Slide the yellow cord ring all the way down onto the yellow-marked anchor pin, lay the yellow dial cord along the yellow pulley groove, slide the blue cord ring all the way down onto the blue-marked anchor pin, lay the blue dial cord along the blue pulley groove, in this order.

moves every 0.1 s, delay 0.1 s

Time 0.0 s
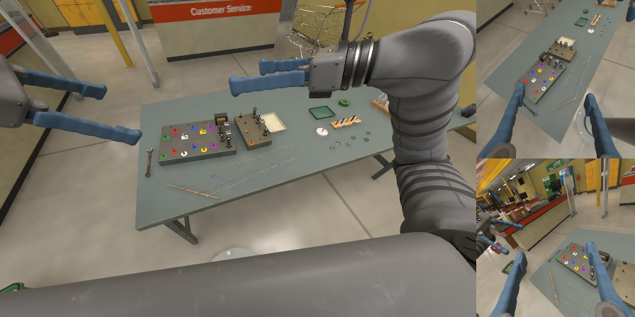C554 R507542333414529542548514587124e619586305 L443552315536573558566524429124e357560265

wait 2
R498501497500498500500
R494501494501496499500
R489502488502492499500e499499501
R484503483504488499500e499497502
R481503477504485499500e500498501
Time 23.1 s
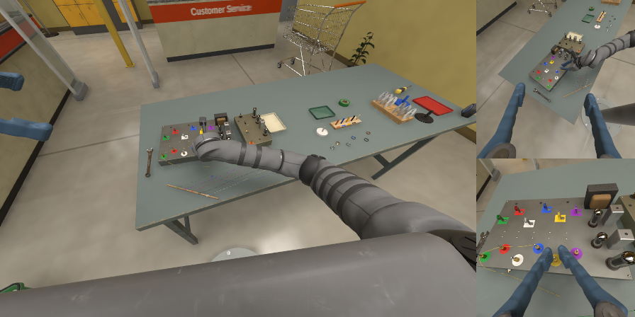C554 R462639371472570565592500539012e561606316 L411545311536573558566524429124e350561234

R480480472495487504500
R472492461493482505500
R468500456493479506500
R466512458493480505500
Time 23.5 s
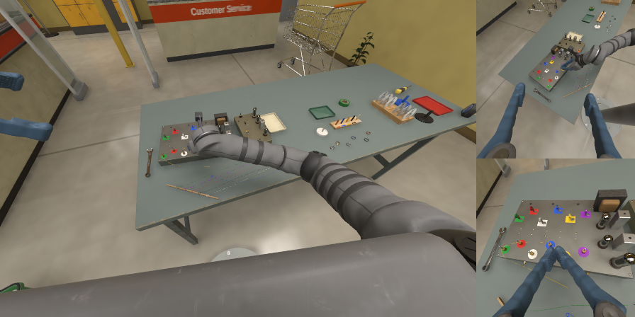C554 R456633363461572557586505551000e562605317 L411545311536573558566524429124e350561234

R466524465494483505500
R469538477495488503500
R475545489497493502500
R483543497
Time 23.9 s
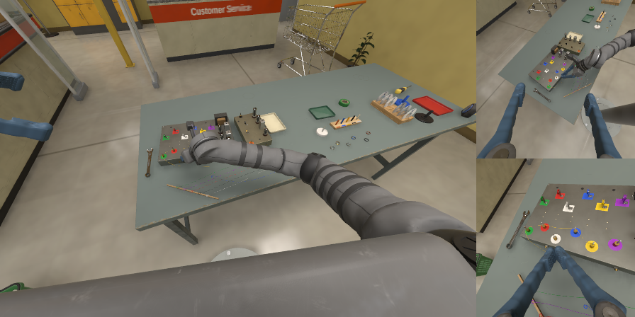C554 R445641353449574545575513565000e560608315 L411545311536573558566524429124e350561234

R490536501
R495526502
R498518500
R499510493
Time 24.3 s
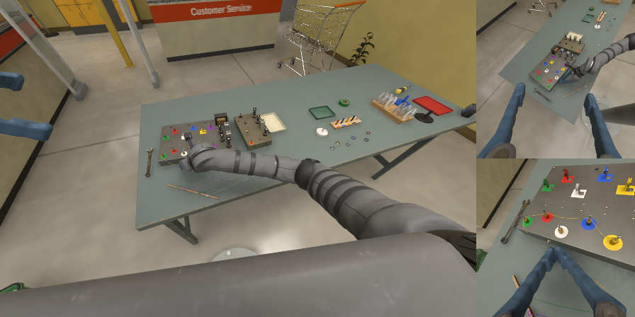C554 R442652353448574543574513566000e558610313 L411545311536573558566524429124e350561234

R498506484
R496502477e498511490
R494502473
R492502471
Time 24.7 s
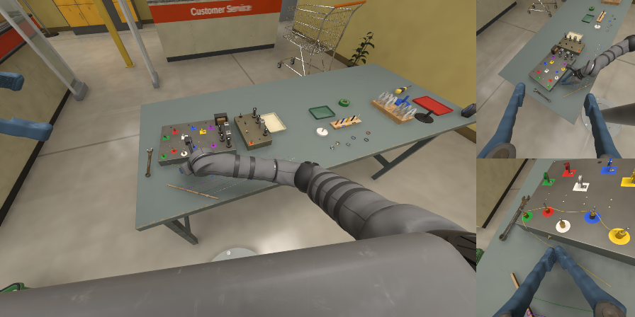C554 R441653349448573544574513566000e558613310 L411545311536573558566524429124e350561234

R489502472
R487502472
R486502473
R488502479e491497502
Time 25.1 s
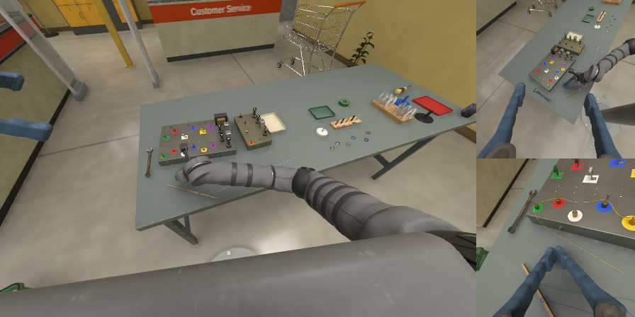C554 R438653341448573544574513566000e555616308 L410545311536573558566524429124e350561234

Re495485513
Re498475522
Re499469525
R498499498500501500540e498469524
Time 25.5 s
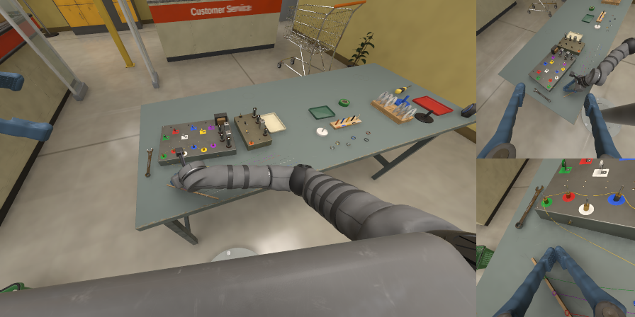C554 R436653337448573544574513566000e553610313 L410545311536573558566524429124e350561234

R498490500500503500500e494476518
R496483501501506500500
R493481505504512499500
R490485507506517498500
